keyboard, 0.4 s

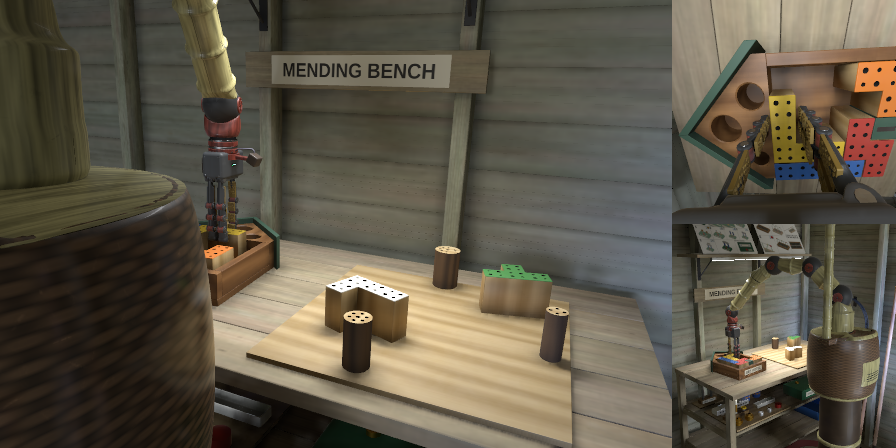R -244 307 1082, 0 100 0, -33 0 -94, 47. Base. Camera 1240, 1 26 97, 100 -3 0

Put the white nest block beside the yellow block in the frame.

> d2 r36 e1
